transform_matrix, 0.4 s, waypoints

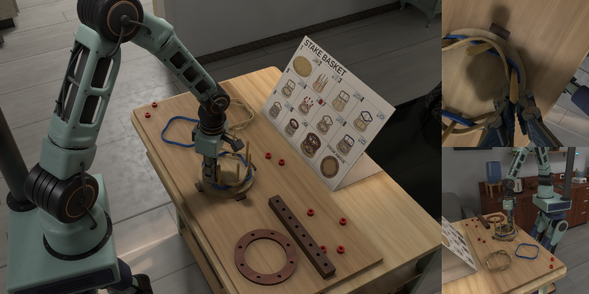R 387 176 914, -2 1 -100, -60 -80 0, 4. Base. Camera 164 -657 1874, 21 68 -70, 96 -29 0
matrix: 0.797 -0.604 -0.020 0.387 -0.604 -0.797 0.011 0.176 -0.022 0.003 -1.000 0.914; gripper: 0.004
base: 0.000 0.000 0.000

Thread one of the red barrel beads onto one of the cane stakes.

matrix: 0.798 -0.602 -0.020 0.387 -0.602 -0.798 0.011 0.176 -0.023 0.003 -1.000 0.914; gripper: 0.016
